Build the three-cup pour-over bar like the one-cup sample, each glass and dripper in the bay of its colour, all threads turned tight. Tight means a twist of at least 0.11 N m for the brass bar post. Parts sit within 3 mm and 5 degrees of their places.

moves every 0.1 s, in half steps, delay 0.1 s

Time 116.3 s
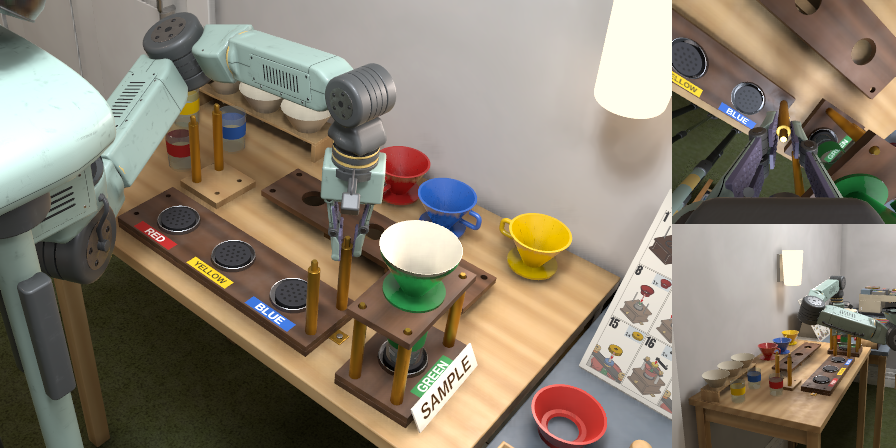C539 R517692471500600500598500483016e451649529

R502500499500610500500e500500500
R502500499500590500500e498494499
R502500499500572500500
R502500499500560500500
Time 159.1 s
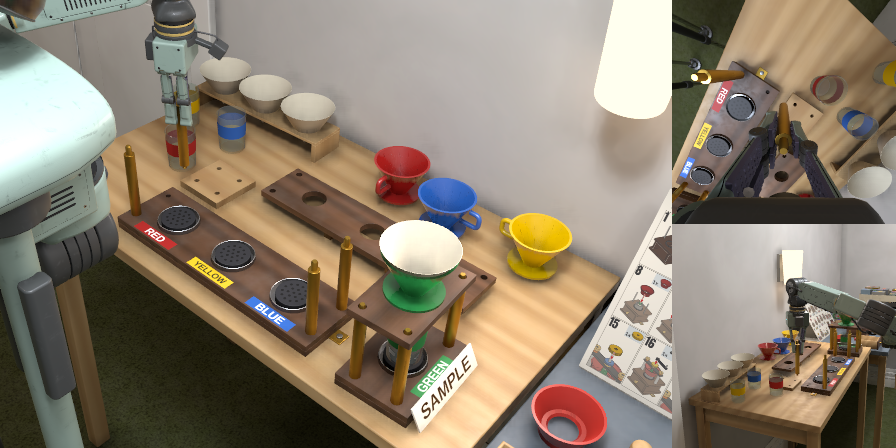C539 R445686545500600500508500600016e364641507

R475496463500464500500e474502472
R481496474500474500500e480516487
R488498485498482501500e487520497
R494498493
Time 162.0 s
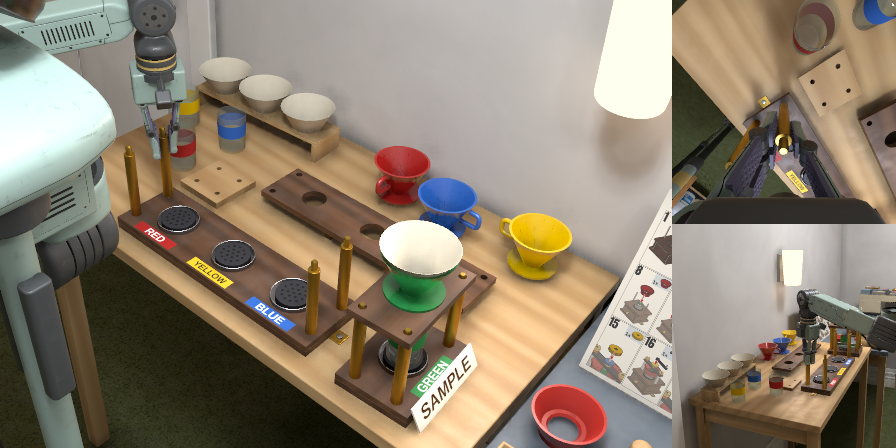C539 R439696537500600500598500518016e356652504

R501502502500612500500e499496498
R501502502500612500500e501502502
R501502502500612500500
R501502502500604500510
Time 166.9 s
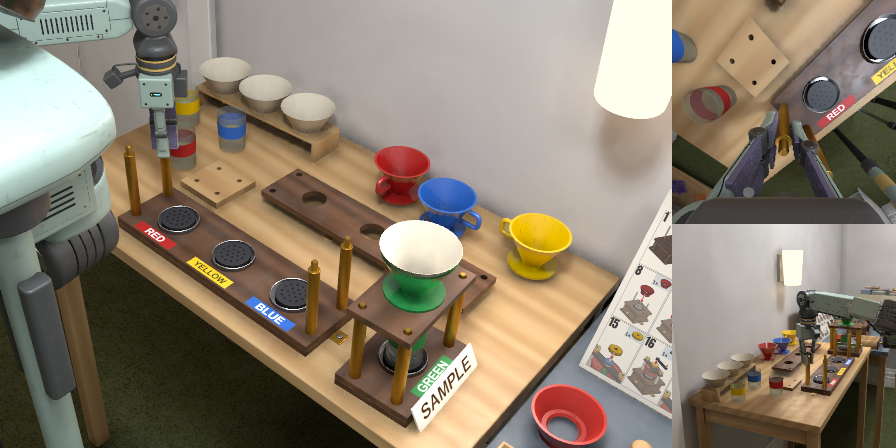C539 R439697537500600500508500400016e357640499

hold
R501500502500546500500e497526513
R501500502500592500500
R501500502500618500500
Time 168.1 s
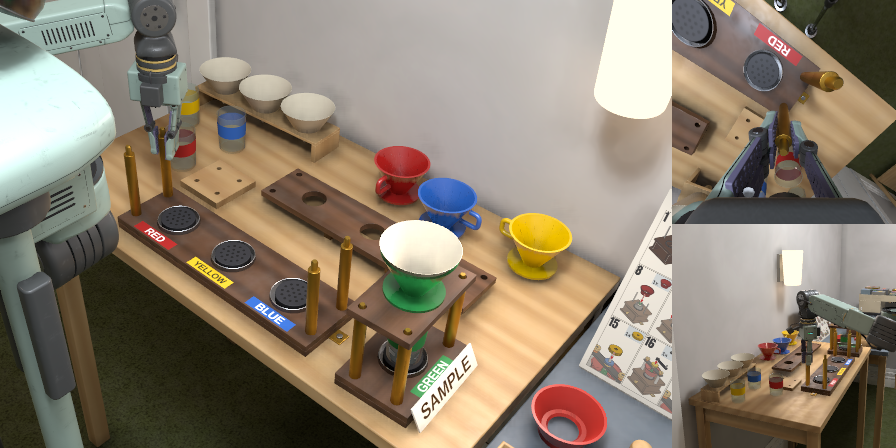C539 R439697537500600500402500521016e356652504

R502500501500620500500e501506504
R502500501499618498500e499496498
R502500501499618498500e499508502
R502500501499618498500e499498498
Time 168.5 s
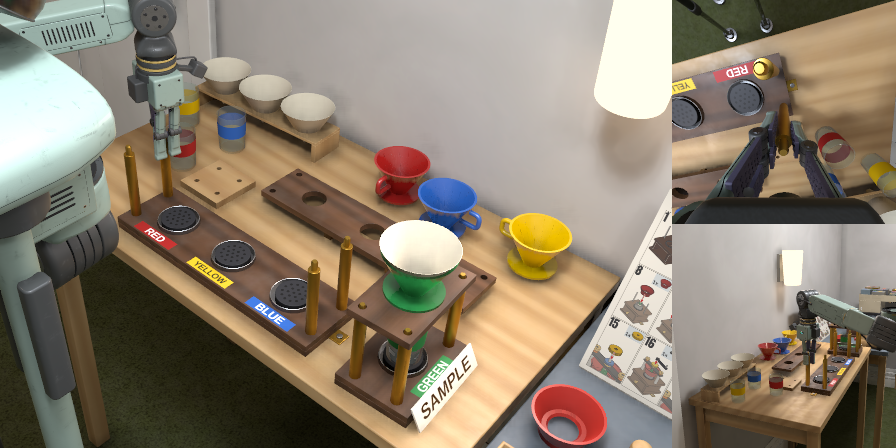C539 R439697537500600500449500586016e356652504

R502500501500620500500e499506502
R502500499500620500500e499494498
R502500499500618500500e500498500
R502500499499622498500e499494496
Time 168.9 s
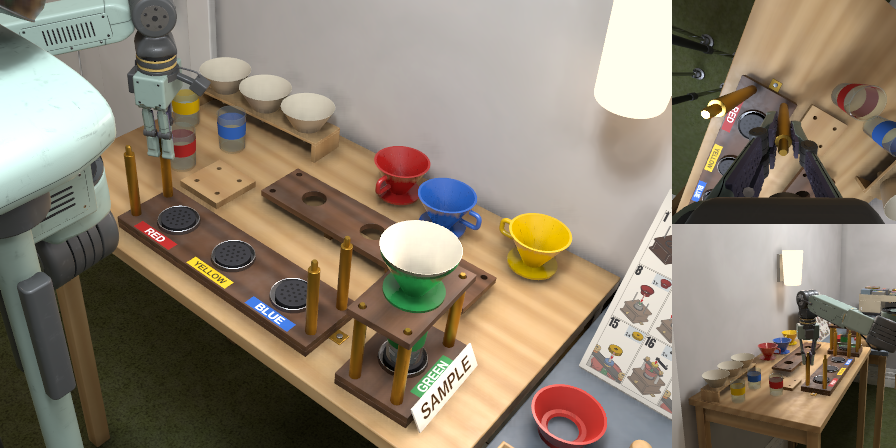C539 R439697537500600500529500596016e356652504

R502500499499620498500e498506501
R500500500500620500500e500500500
R500500500500618500500e501504502
R500500500500618500500e499498498
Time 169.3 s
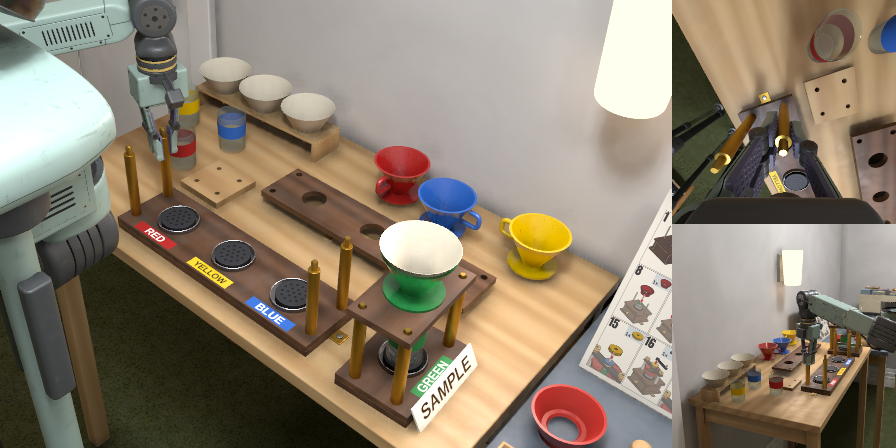C539 R439697537500600500591500541016e356652504

R500500500500618500500e501504502
R500500500500620500500e499496498
R500500500500618500500
R500500500500618500500e502534514
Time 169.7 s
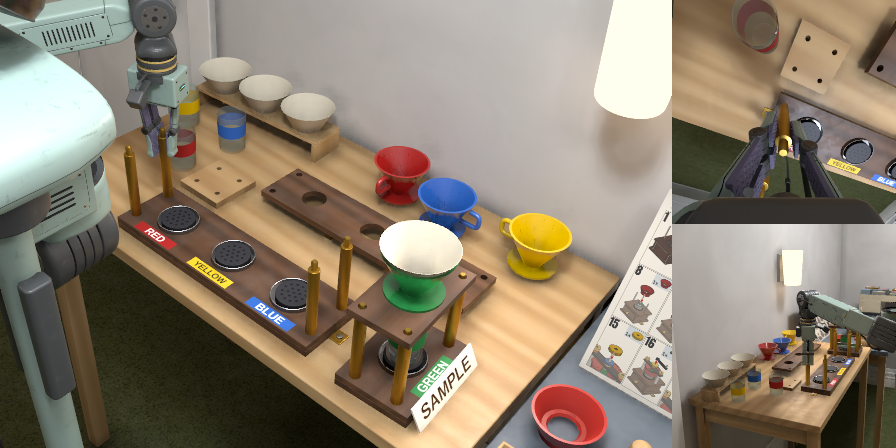C539 R439697537500600500592500460016e356652504

R501500502500610500510
R501500502499574498500
hold
R500500500500504500500
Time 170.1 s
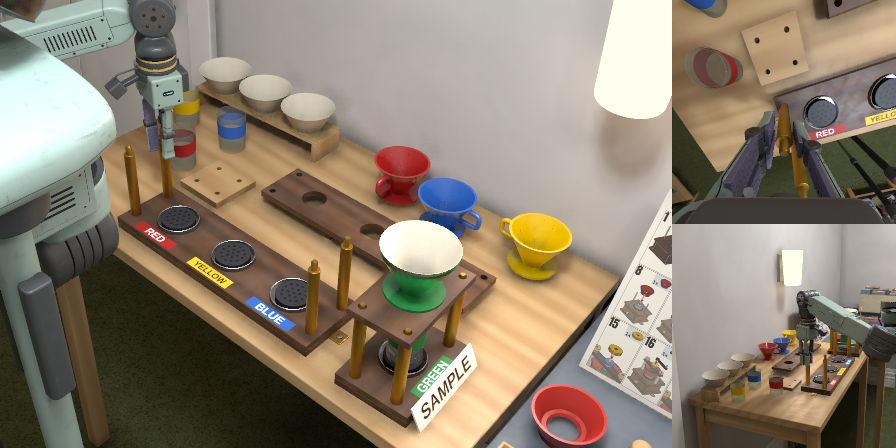C539 R439697537500600500551500414026e357659507

hold
hold
R500500500500454500500
R500500500500408500500e495460483
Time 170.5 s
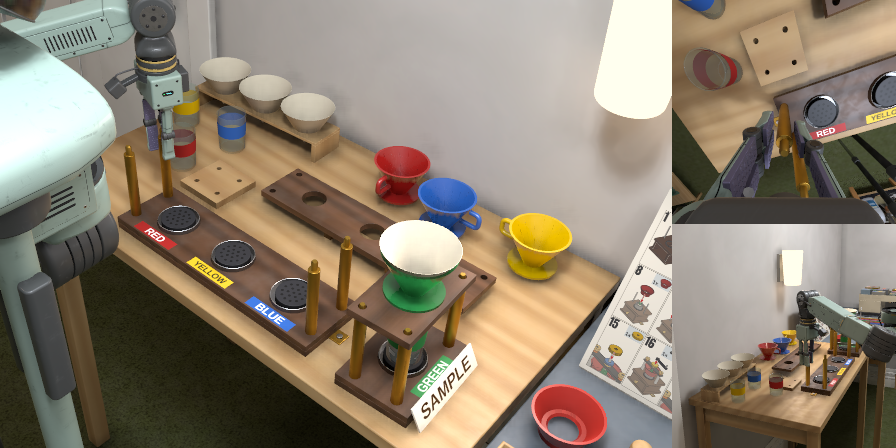C539 R439697537500600500552500415026e357659507

R500500500500384500500
R499500498500384500500
R500500500500384500500e500448477
R500500500500384500500
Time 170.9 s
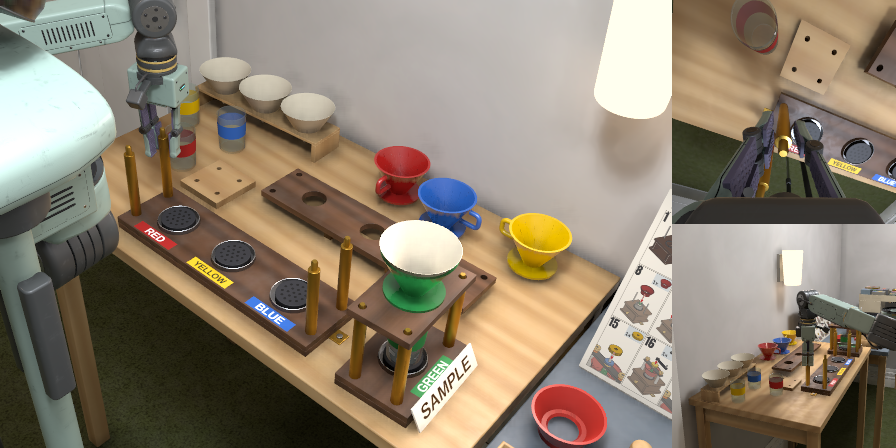C539 R439697537500600500595500469026e356651504

R500498500500386500500e502468485
R500500500499382498500e501484489
R500500500500380500500e499496496
R500500500500382500500e499494496
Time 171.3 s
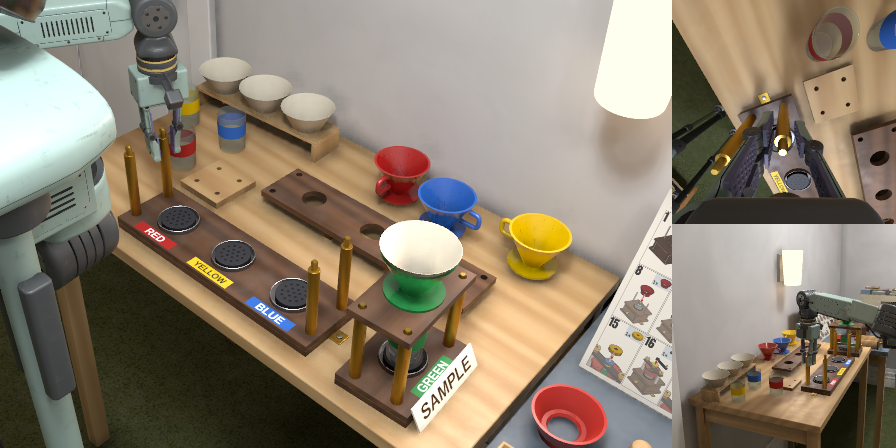C539 R439697537500600500582500558026e357643500

R500500500500384500500e499504502
R500500500500382500500e498502501
R500500500500382500500e499506502
R500500500500382500500e501494496
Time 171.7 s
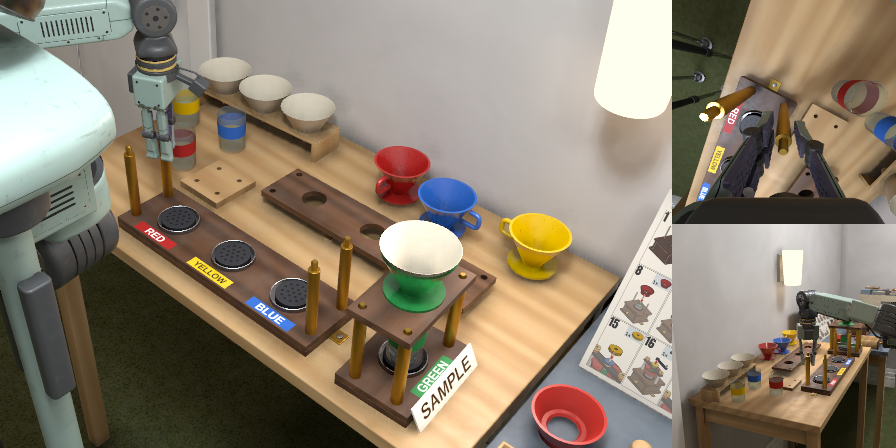C539 R439697537500600500513500599026e357643500

R500500500500382500500e499498498
R500500500500384500500e501502502
R500500500500380500500e500500500
R500500500500382500500e501506502
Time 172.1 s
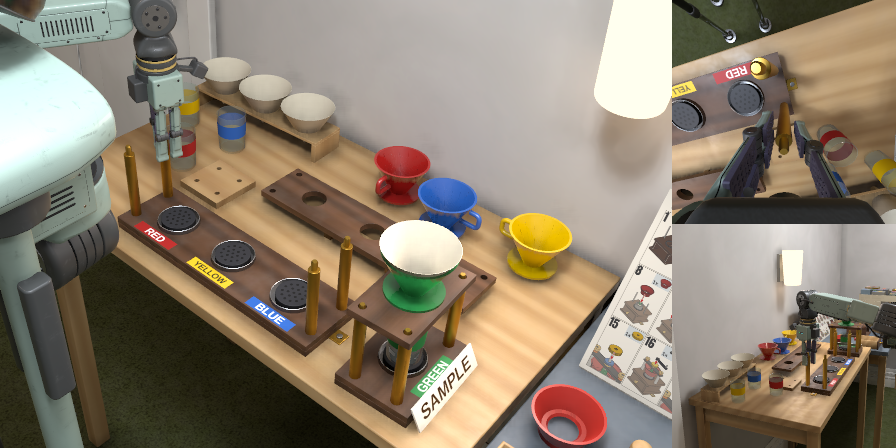C539 R439697537500600500444500583026e357643500

R500500500501384502500e501494498
R500500500500382500500e500500500
R500500500500380500500e499496498
R500500500500382500500e499504502
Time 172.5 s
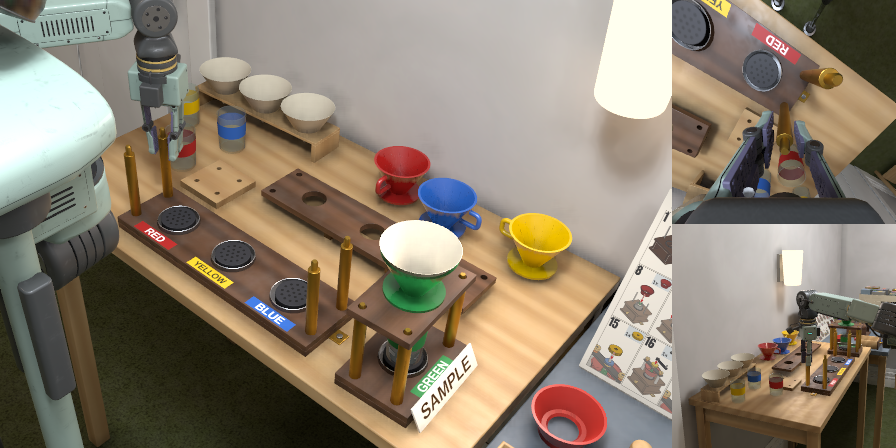C539 R439697537500600500400500504026e357642500

R500500500500384500500e501506504
R500500500500382500500e500500500
R500500500500382500500e502498499
R500500500500382500500e503490497
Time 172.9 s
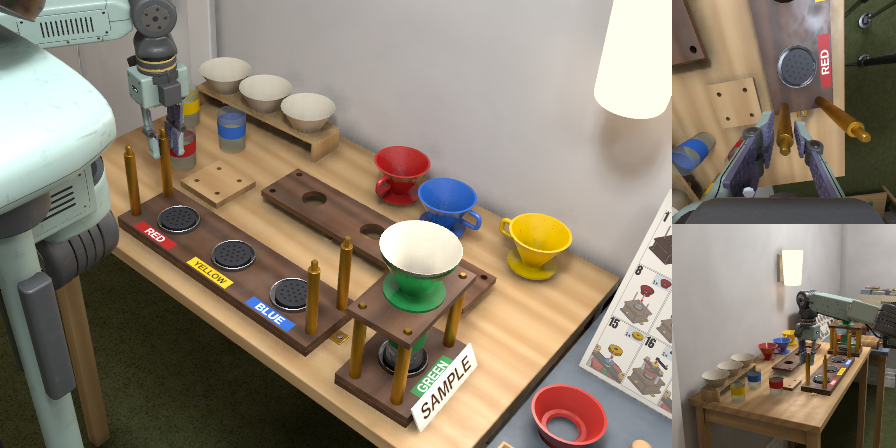C539 R439697537500600500423500437026e356643500

R500500500500384500500e502484493
R500500500500390500500e501492496
R500500500500428500500
R500500500500470500500
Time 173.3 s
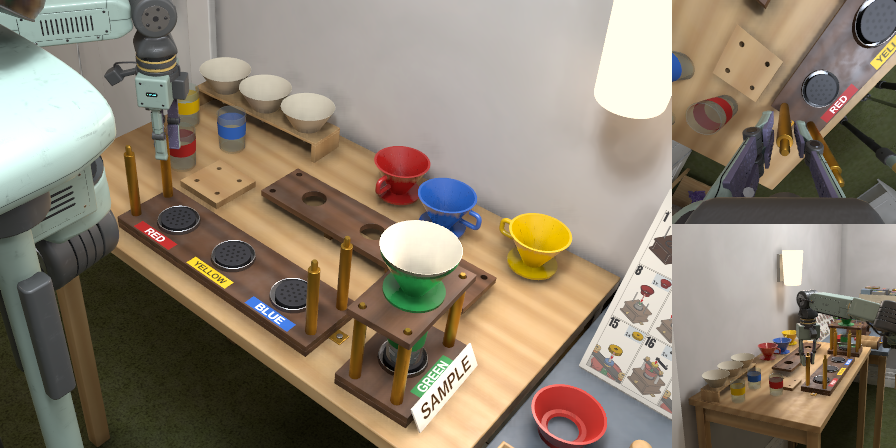C539 R439697537500600500500500400026e357641499

hold
R500500500500500500474
hold
hold
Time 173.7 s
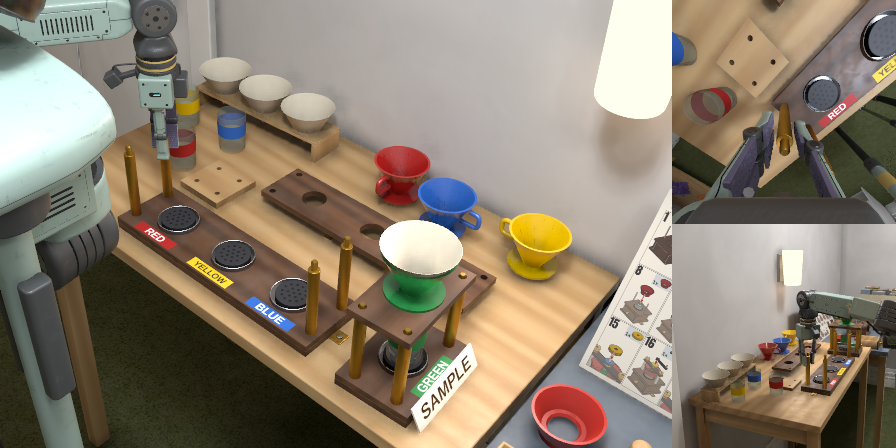C539 R439697537500600500506500400026e357640499

hold
hold
hold
hold
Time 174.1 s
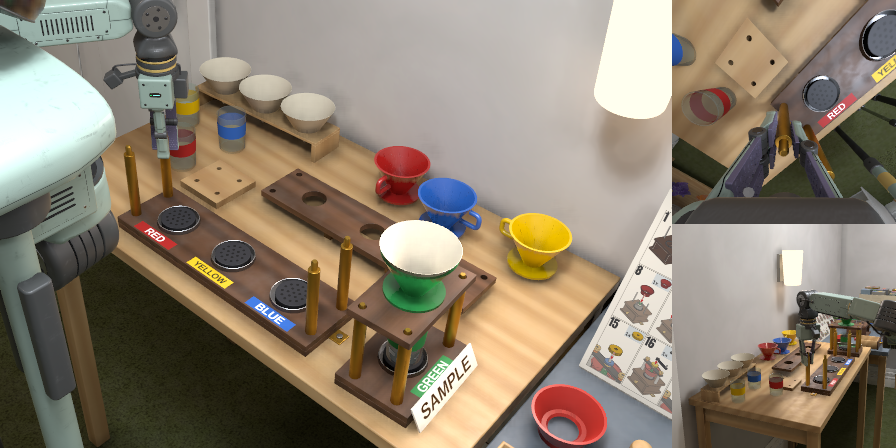C539 R439697537500600500506500400016e357640499

hold
R501498502500546500500e495528514
R501498502500592500500
R501498502500616500500
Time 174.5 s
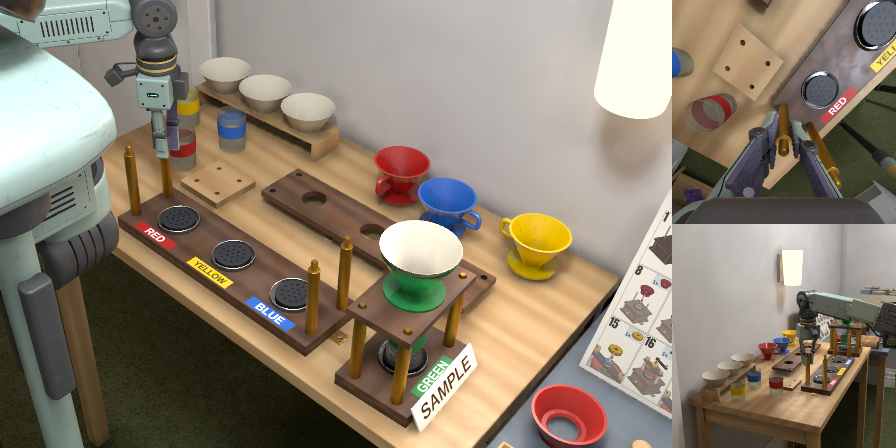C539 R439697537500600500486500401016e357642500

R501500502500620500500
R501498502499620498500e500534515
R501498502499618498500e500520508
R501498502500620500500e501504502
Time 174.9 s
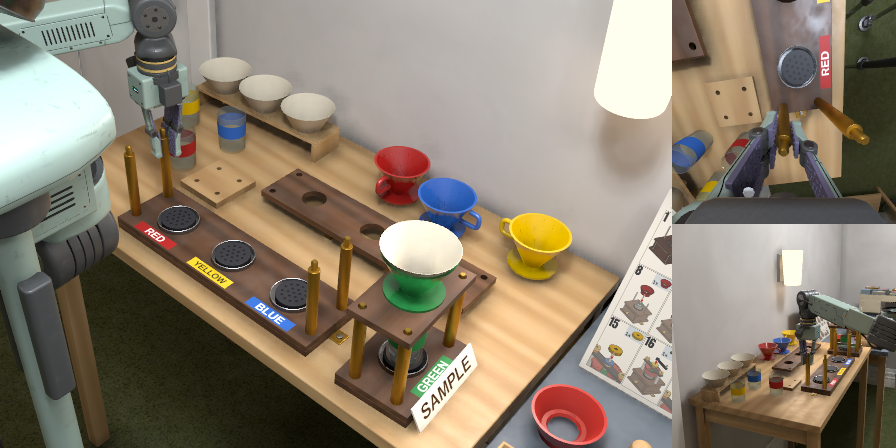C539 R439697537500600500418500443016e356651504

R501498502502620499500e501504502
R501498502500620500500e501490498
R502500501500618500500e501500502
R502500501500618500500e499494498
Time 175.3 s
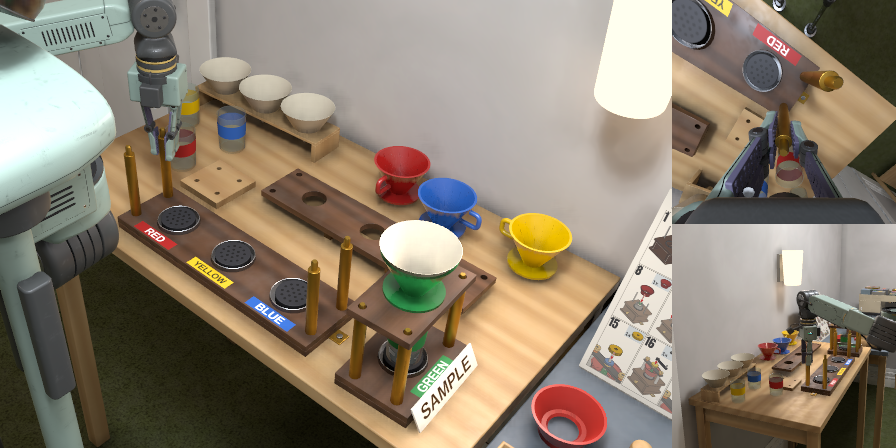C539 R439697537499600500403500522016e356652504

R502500501499618498500e501506502
R502500501499618498500e499494496
R502500501499620498500
R502500501502620499500e499498498
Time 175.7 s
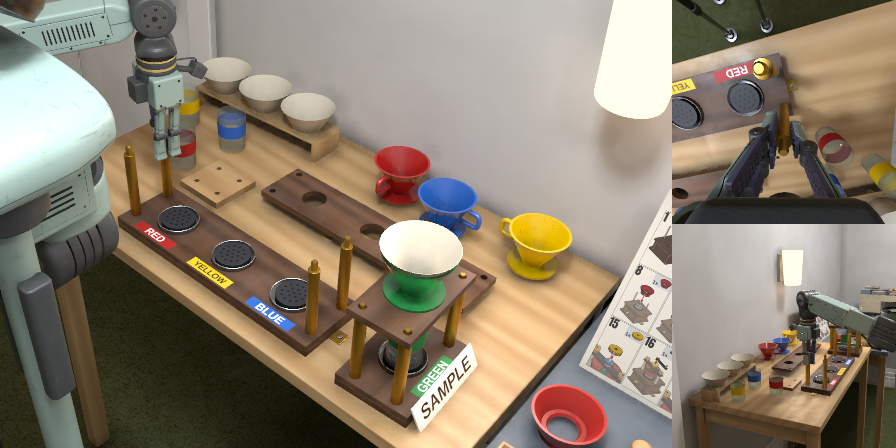C539 R439697537500600500441500581016e356652504

R502500501500620500500e501502502
R502500499500618500500e499492496
R502498499499620498500e499508502
R502498499499620498500e499498498
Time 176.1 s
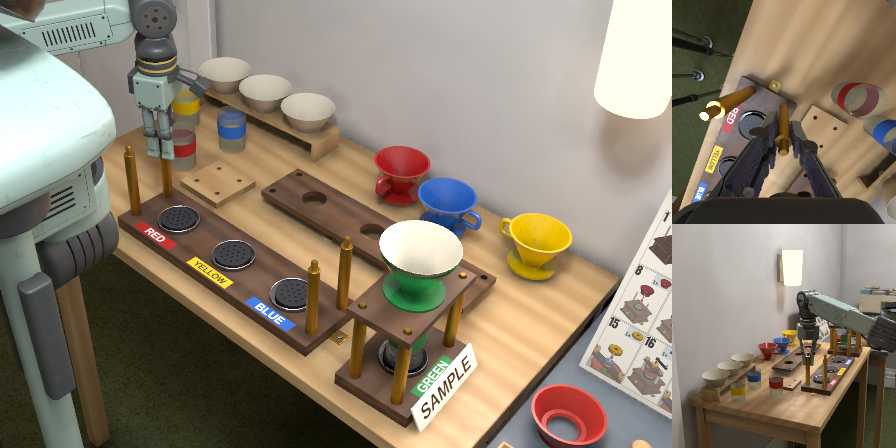C539 R439697537499600500530500595016e356652504

R502500499500620500500e501506504
R502500499500618500500e499496498
R500500500500620500500e501506502
R500500500500616500500e499496498
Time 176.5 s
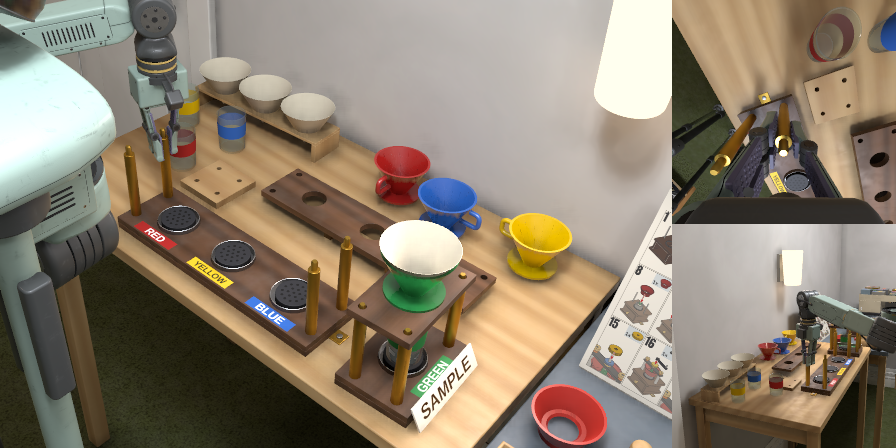C539 R439697537500600500591500541016e356653504

R500500500500618500500e500498500
R500500500500616500500e499492496
R500500500500618500500e501510504
R500500500500618500500
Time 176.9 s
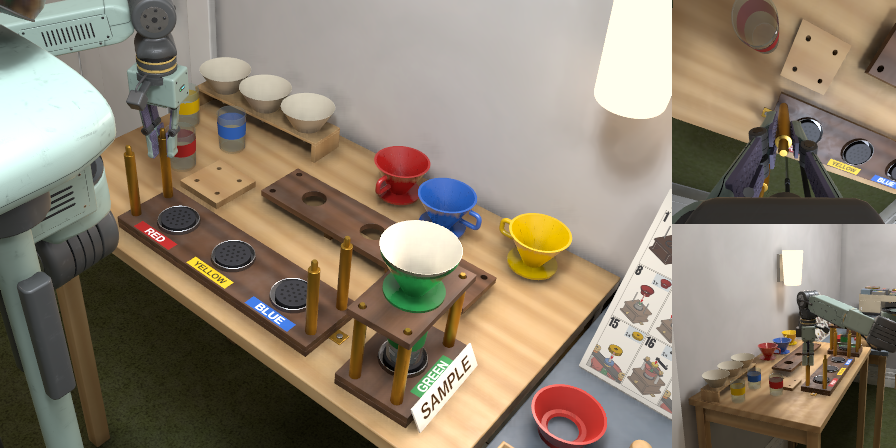C539 R439697537500600500592500460016e356652504

R501500502500610500510
R501500502500572500500
hold
R500500500500504500500
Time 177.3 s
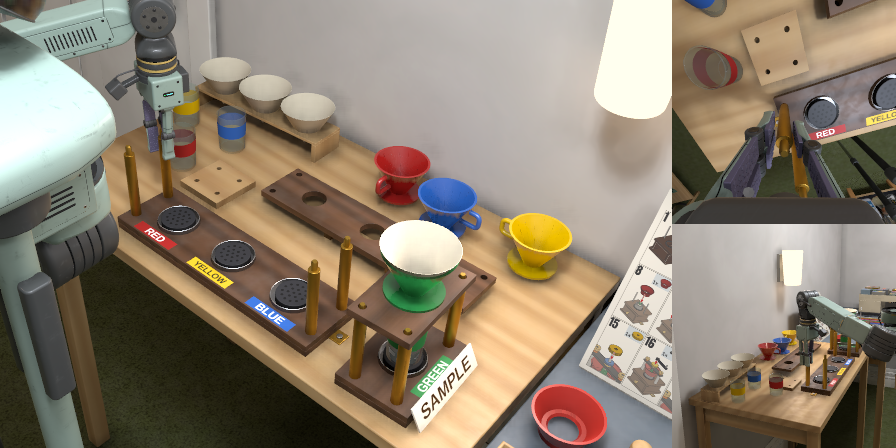C539 R439697537500600500552500415023e357659507

hold
hold
R500500500500454500500
R500500500500408500500e495460483
R499498498500382500500
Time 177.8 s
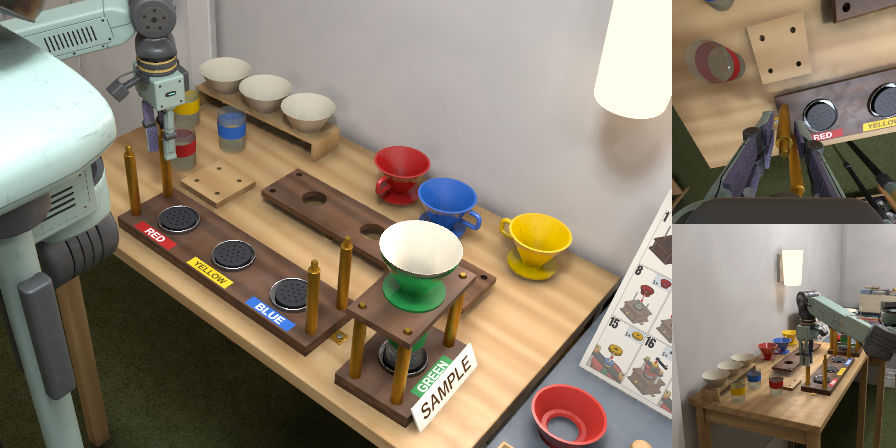C539 R439697537500600500567500426026e357658507

R499498498500384500500
R500500500500384500500e499446475
R500500500500384500500
R500500500500384500500e500468484
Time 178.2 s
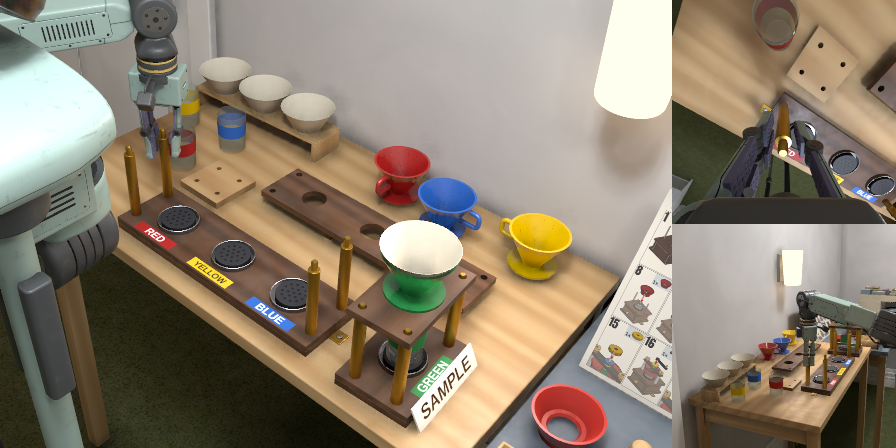C539 R439697537500600500599500489026e356647502

R500500500499382498500e500488492
R501500502499380498500e498506501
R500500500500382500500e501494498
R500500500500384500500e500500500
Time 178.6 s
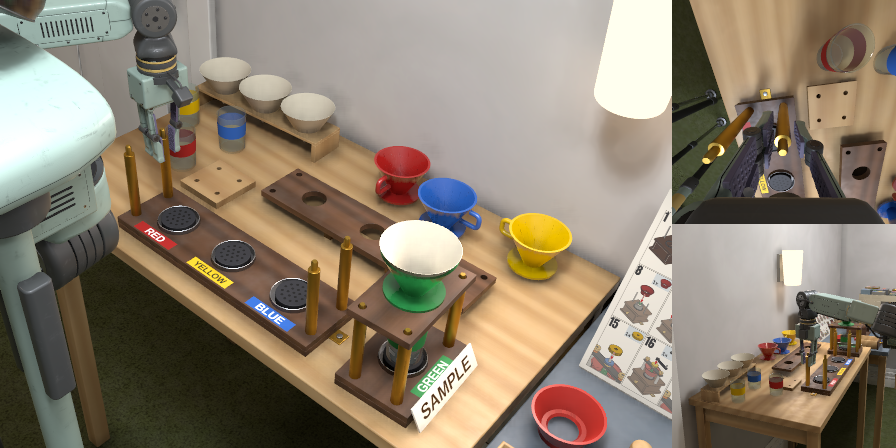C539 R439697537500600500568500573026e357643500

R500500500501382502500e499496498
R500500500500382500500e498504501
R500500500500384500500e499506502
R500500500500382500500e500500500
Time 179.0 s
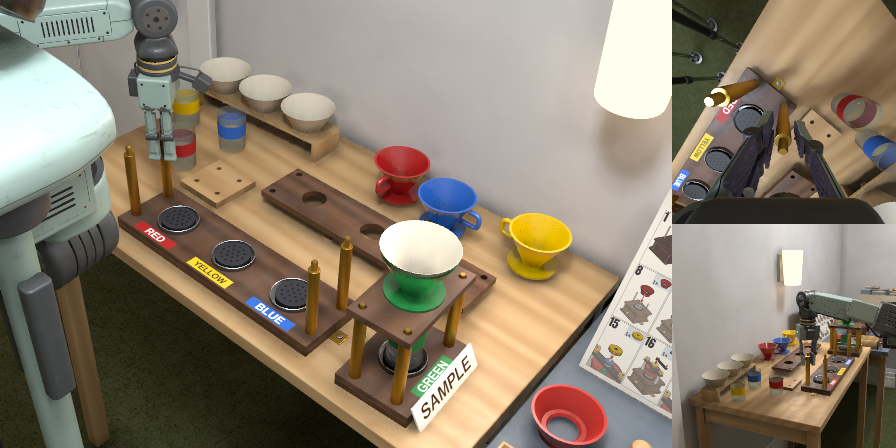C539 R439697537500600500492500600026e357643500

R500500500500384500500e500500500
R500500500500384500500e501492496
R500500500500382500500e498504501
R500500500500382500500e500502500
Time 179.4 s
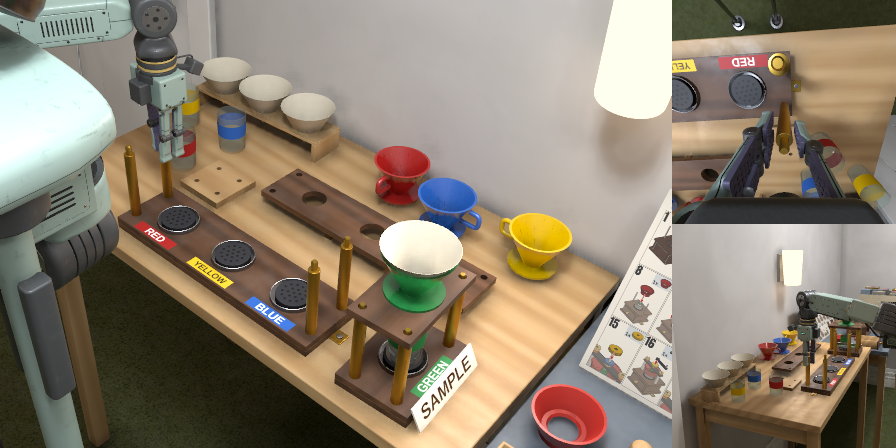C539 R439697537500600500421500561026e357642500

R500500500500384500500e499506502
R500500500500384500500e501492498
R500500500500384500500e502496499
R500500500500384500500e501502502
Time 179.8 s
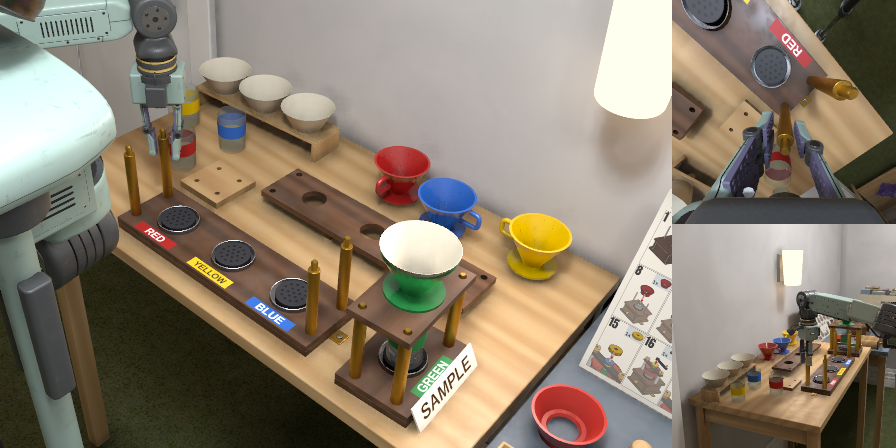C539 R439697537500600500401500484026e357643500

R500500500500382500500e501502502
R500500500500384500500e501506504
R500500500500382500500e503492497
R500500500500382500500e504480491
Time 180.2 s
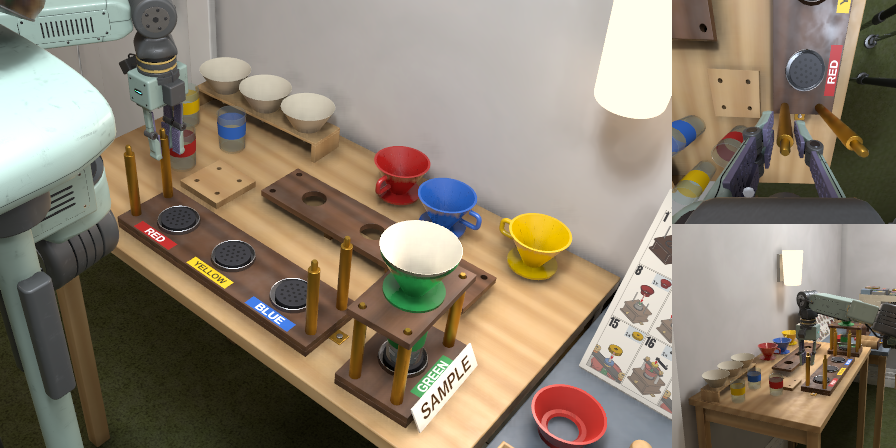C539 R439697537500600500446500416026e357643500

R498498501500390500500e502486493
R499500498500428500500
R500500500
hold
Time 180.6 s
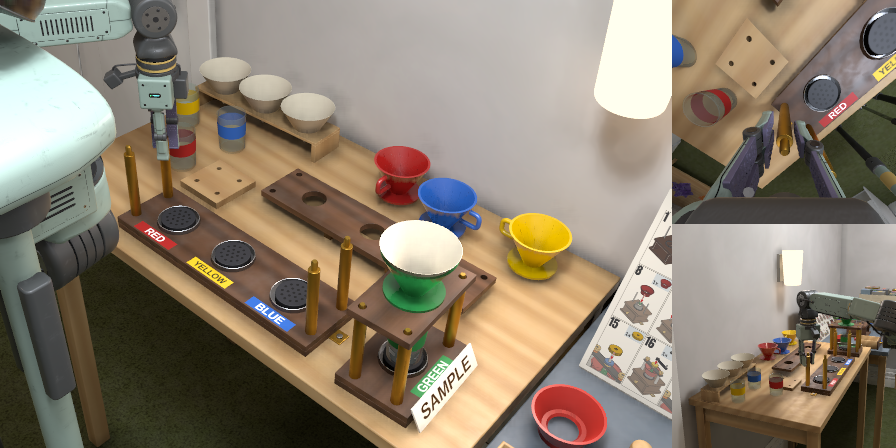C539 R439697537500600500504500400026e357640499

R500500500500500500474
hold
hold
hold
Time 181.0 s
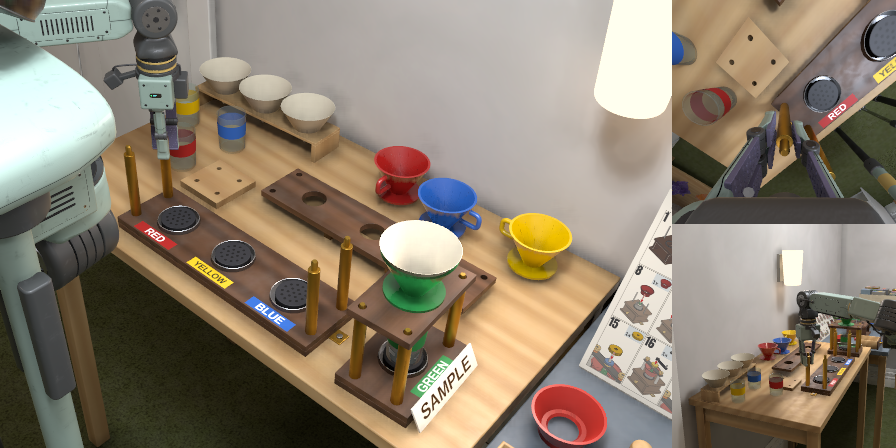C539 R439697537500600500506500400017e357640499

hold
hold
hold
hold
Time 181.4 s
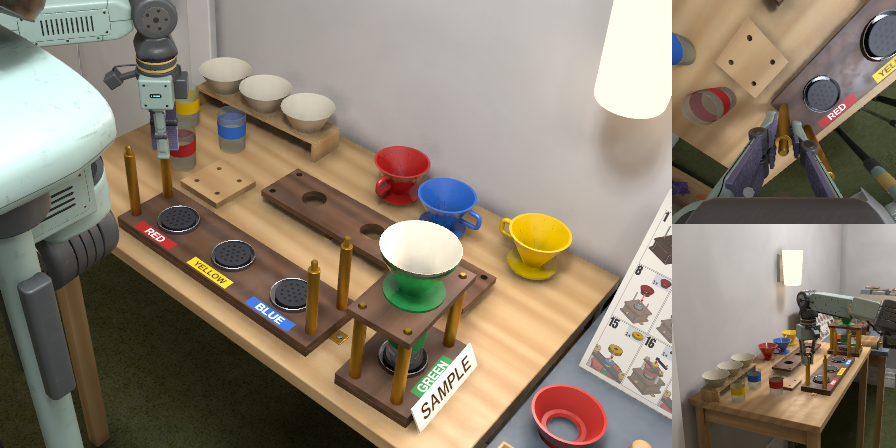C539 R439697537500600500506500400016e357640499

R501500502500546500500e495530514
R501500502500592500500
R501500502500614500500
R501500502500620500500
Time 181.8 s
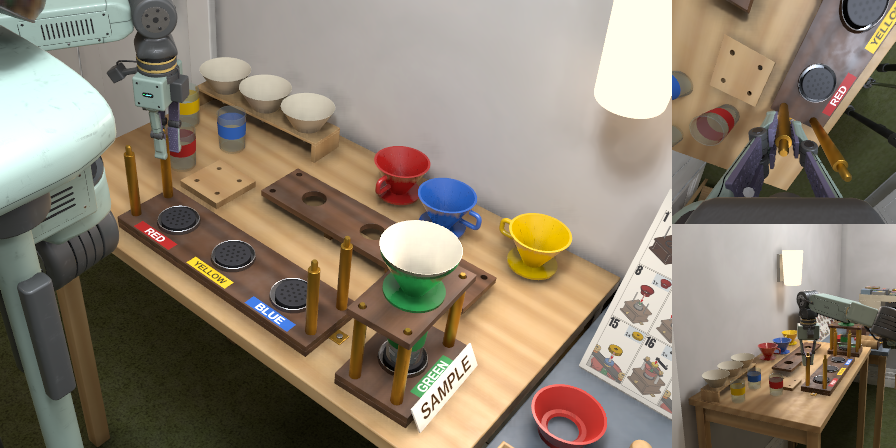C539 R439697537500600500466500406016e356645501

R501500502500618500500e500532515
R501500502499620498500e500520508
R501500502499616498500e500502500
R501500502500618500500e501502502
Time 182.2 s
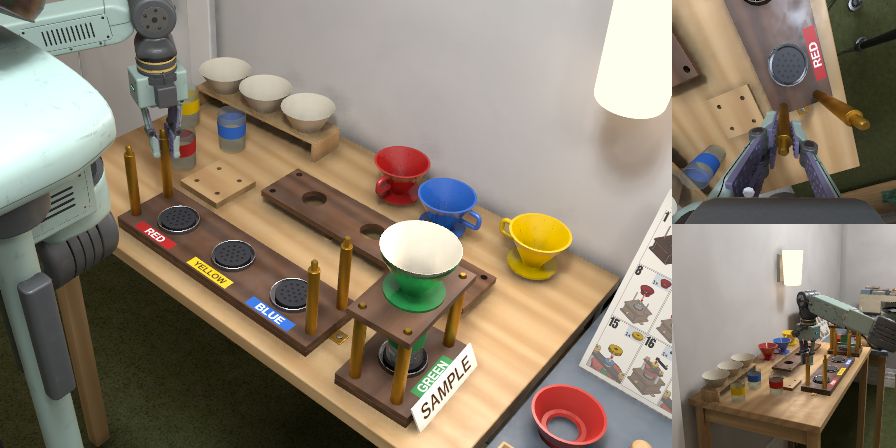C539 R439697537500600500408500462016e356652504

R501500502502616499500e499498498
R502500501500616500500e501504504
R502500501500618500500e500498500
R502500501499618498500e500502500
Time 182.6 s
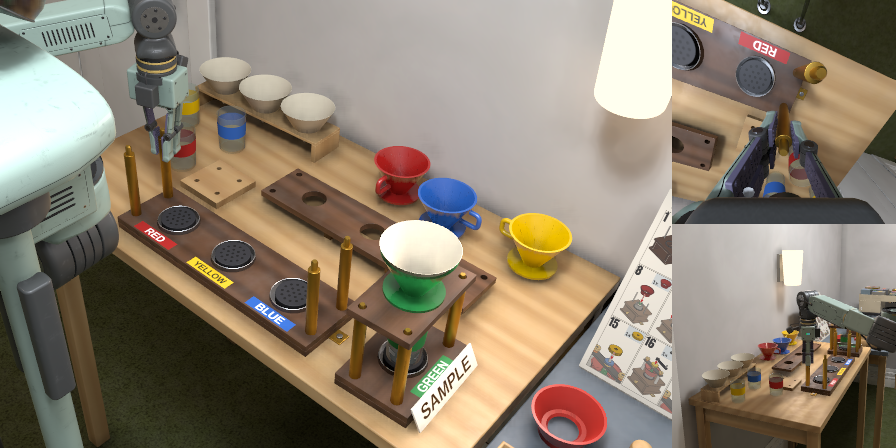C539 R439697537499600500405500533016e356652504

R502500501499618498500e499498498
R502500501499616498500e498504501
R502500501499618498500e500500500
R502500501499618498500e498504501
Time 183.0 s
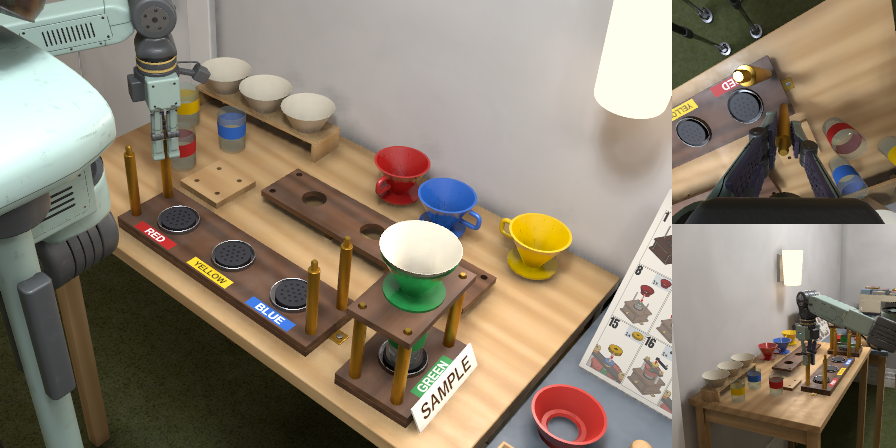C539 R439698537500600500470500595016e356652504

R502500499500618500500e500498500
R502500499502618499500e501504502
R502500499500620500500e498500499
R502500499499618498500e500502500
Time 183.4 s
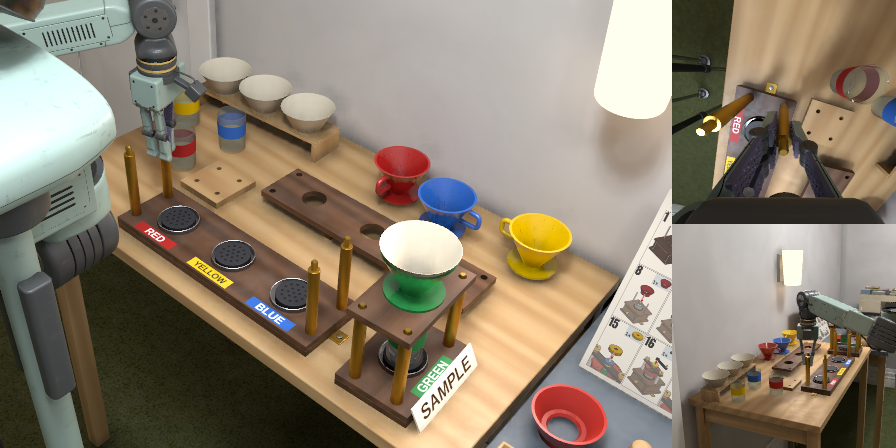C539 R439698537500600500550500587016e356652504

R502500499499618498500e498490494
R500500500500614500500e500500500
R500500500500596500500e501504502
R500500500500574500500e501494498
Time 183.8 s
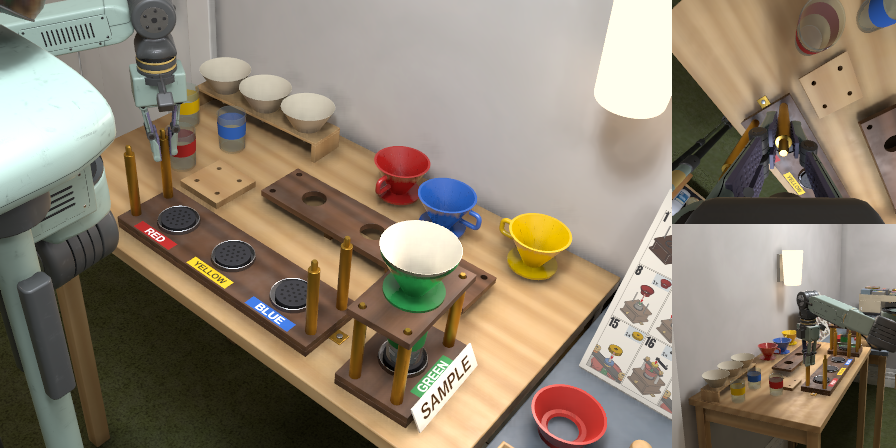C539 R439698537500600500597500524016e356652504

R500500500500562500500
R500500500500558500500e501508504
R501500502500558500500e501506504
R500500500500560500500e501488496
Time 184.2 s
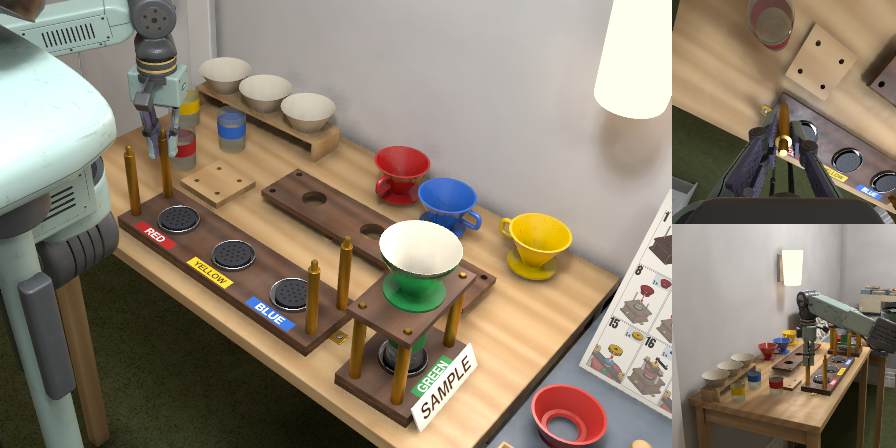C539 R439698537500600500598500480016e356653504

R500500500500560500500
R500500500500556500500e499508502
R501500502500536500500
R501500502502516499500
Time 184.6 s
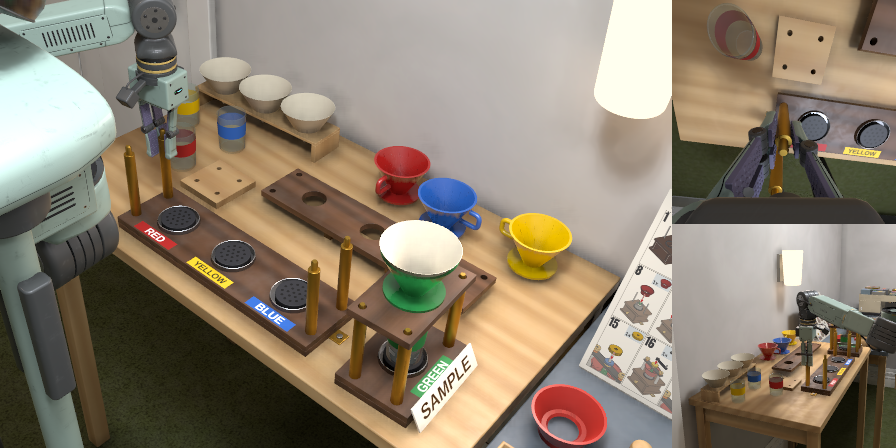C539 R439698537500600500583500444017e356653504

hold
hold
R501500502500500500510
hold
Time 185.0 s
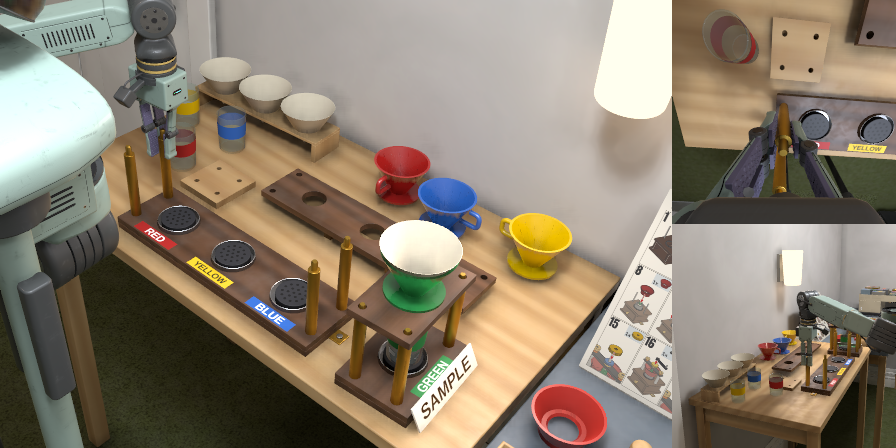C539 R439698537500600500581500441016e356653505

hold
hold
R499498498
R500486500
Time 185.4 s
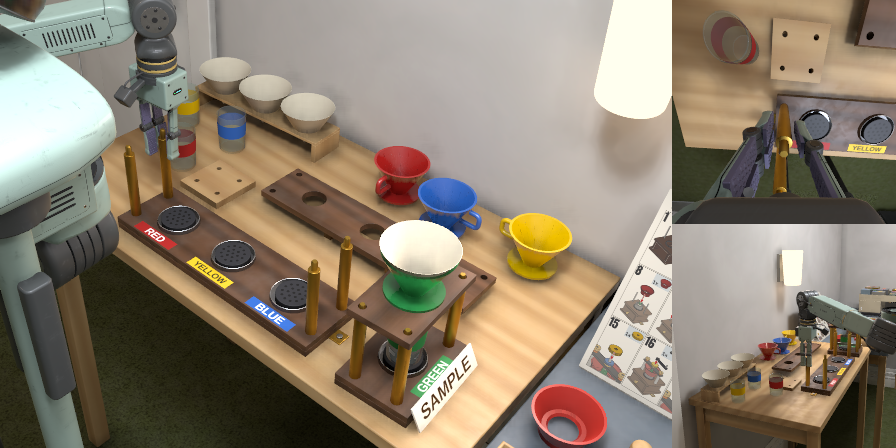C539 R439698537500600500581500441026e356653505

R500468500
R501440504500498500500
R501420510500496500500
R501428525500490500500
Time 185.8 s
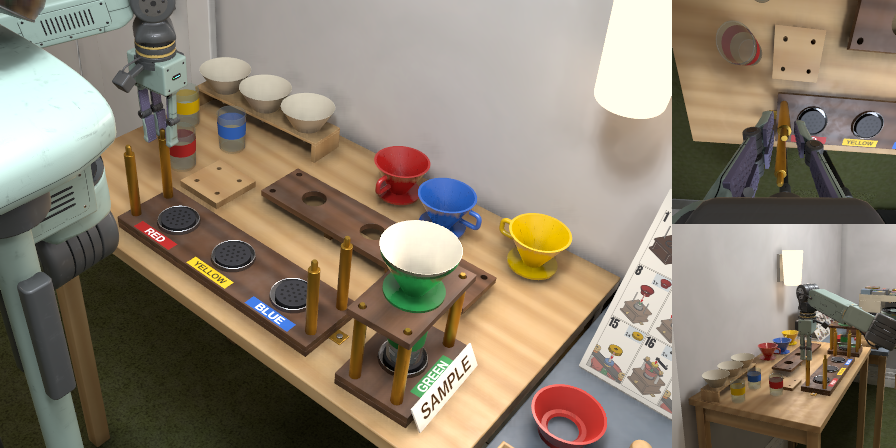C539 R439689538500600500581500442026e357650505

R500452539500482500540
R502494560500472500540e522480513
R502526574500466500540
R502554584500462500540
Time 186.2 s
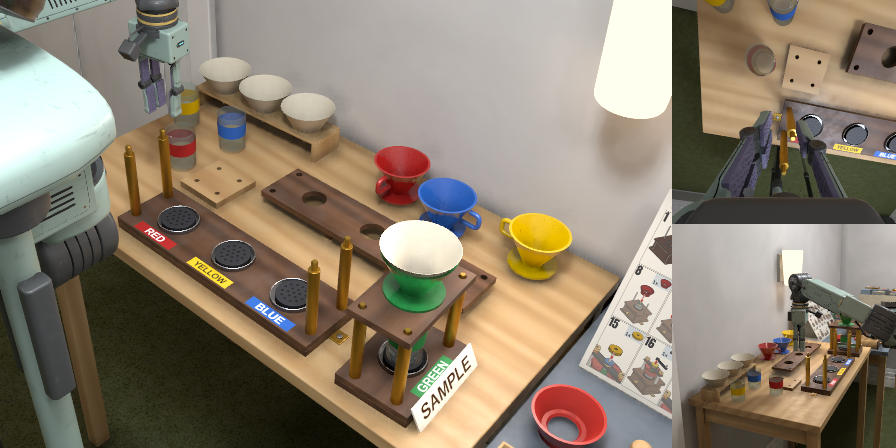C539 R439681545500600500587500452031e361644506

R502566584500462500537
R502574582500462500500
R502572574502466499500
R502558553502474499500
